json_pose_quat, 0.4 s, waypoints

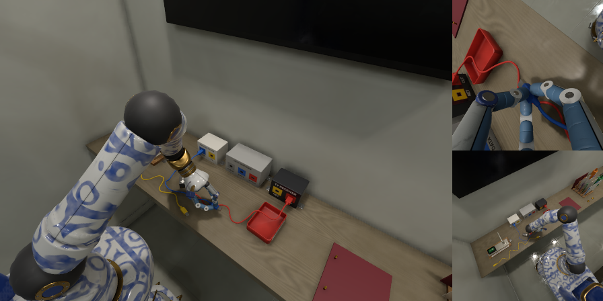R 470 -46 56, 11 -61 -78, -14 77 -62, 7, tips 0 -6 143, 13 5 145, -13 5 145. Base. Camera 127 -352 705, 61 46 -65, 62 -79 2
{"arm": {"position": [0.470, -0.046, 0.056], "rotation": [0.029, -0.086, 0.940, -0.328], "gripper": 0.007, "thumb": [0.000, -0.006, 0.143], "index": [0.013, 0.005, 0.145], "middle": [-0.013, 0.005, 0.145]}, "base": [0.000, 0.000, 0.000]}

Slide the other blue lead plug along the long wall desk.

{"arm": {"position": [0.427, -0.055, 0.027], "rotation": [-0.002, -0.007, 0.944, -0.330], "gripper": 0.005, "thumb": [0.000, 0.003, 0.137], "index": [-0.014, -0.004, 0.127], "middle": [0.014, -0.004, 0.127]}}
